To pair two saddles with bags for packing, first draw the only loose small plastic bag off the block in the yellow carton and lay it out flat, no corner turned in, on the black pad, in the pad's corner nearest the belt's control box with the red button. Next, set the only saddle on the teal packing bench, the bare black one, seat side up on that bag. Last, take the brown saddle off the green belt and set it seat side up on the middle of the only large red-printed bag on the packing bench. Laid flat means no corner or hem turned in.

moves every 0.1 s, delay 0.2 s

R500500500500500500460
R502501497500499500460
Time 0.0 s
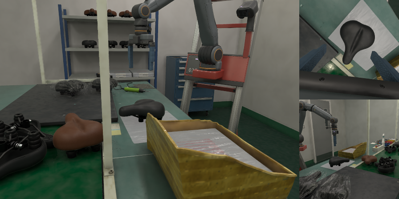C515 R492535530500600499579499439128e572420582

R505502493500496500460
R512505485500492500460
R519507477500487500477
R526510468500482500500
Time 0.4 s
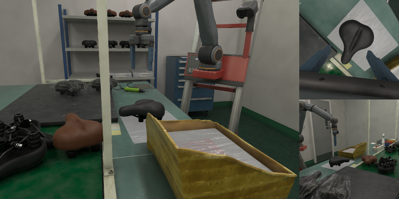C515 R494536527500600499583499444084e572420581

R531513462500479500500
R534515458500477500500
R535514457500476500500
R534513457499476500500
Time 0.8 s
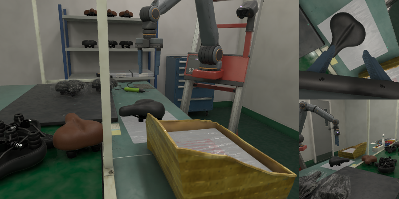C515 R506541512500600500595500469080e574421576

R533514457499477500500
R533514458500477499500
R534514458500476499500
R535514457499476500500
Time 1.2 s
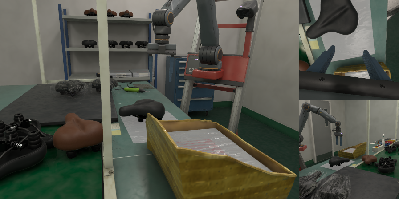C515 R520547494500600501600500503080e575424567

R534514457499477500500
R534514458499477499500
R534514457500476499500
R534514458500477500500
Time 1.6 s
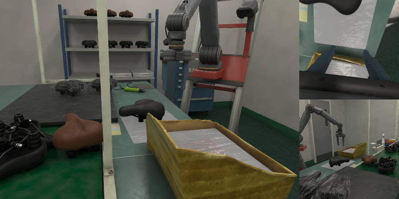C515 R534553477500600500593500537080e577428556

R534514457499477500500
R534514458499477499500
R534514458499477499500
R532514460499478500500
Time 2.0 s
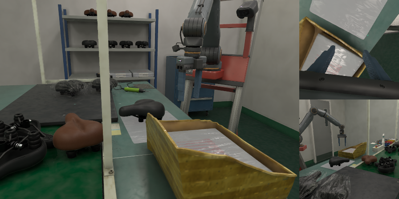C515 R549558459500600501576500566080e580434544

R528511465499481500500
R521508473500485500500
R513506483500490499500
R507503491499495499500
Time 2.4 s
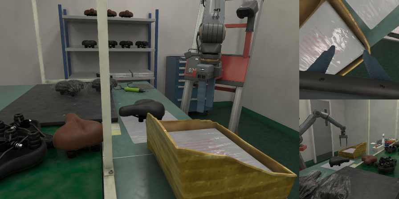C515 R560563444499600501554500584080e584442533

hold
hold
hold
R501505500
